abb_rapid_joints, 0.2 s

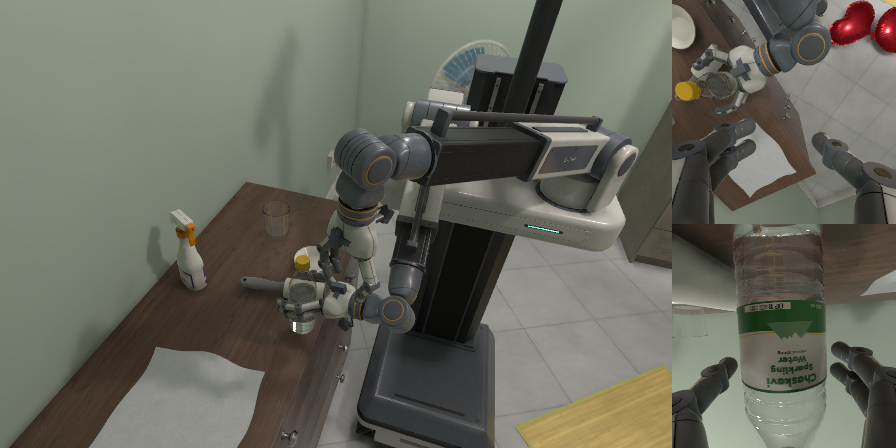R joints 0 61 64 -74 -93 30, 432 -402 115, -18 -96 -21, 98 -18 0, 94, tips 0 -56 146, 12 55 147, -12 55 147. L joints -40 103 254 2 -102 -85, 554 -261 307, -1 -5 -100, 58 81 -4, 56, tips 0 37 145, 12 -36 146, -12 -36 146. Torso joints 712. Camera 1055 -155 832, -76 -20 -62, -29 96 5
T_ROB_R: MoveAbsJ [-0.5,61.1,64.0,-73.9,-93.2,30.4], vmax, fine, tool0;
T_ROB_R: g_MoveTo 93.7;
T_ROB_R: Set_thumb [0.0,-56.0,145.5];
T_ROB_R: Set_index [11.5,54.7,146.8];
T_ROB_R: Set_middle [-11.5,54.8,146.6];
T_ROB_L: MoveAbsJ [-39.7,102.9,253.9,2.5,-101.7,-85.2], vmax, fine, tool0;
T_ROB_L: g_MoveTo 55.8;
T_ROB_L: Set_thumb [0.0,36.8,145.2];
T_ROB_L: Set_index [11.5,-36.1,146.5];
T_ROB_L: Set_middle [-11.5,-36.1,146.5];
Set_torso [712.2];

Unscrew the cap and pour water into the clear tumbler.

T_ROB_R: MoveAbsJ [-0.6,57.4,81.3,-80.9,-96.9,33.1], vmax, fine, tool0;
T_ROB_R: g_MoveTo 93.9;
T_ROB_R: Set_thumb [0.0,-56.7,145.4];
T_ROB_R: Set_index [11.5,54.8,146.9];
T_ROB_R: Set_middle [-11.5,55.6,146.5];
T_ROB_L: MoveAbsJ [-43.1,102.7,255.9,1.5,-102.0,-91.3], vmax, fine, tool0;
T_ROB_L: g_MoveTo 56.0;
T_ROB_L: Set_thumb [0.0,37.1,145.2];
T_ROB_L: Set_index [11.5,-36.0,146.0];
T_ROB_L: Set_middle [-11.5,-36.0,146.0];
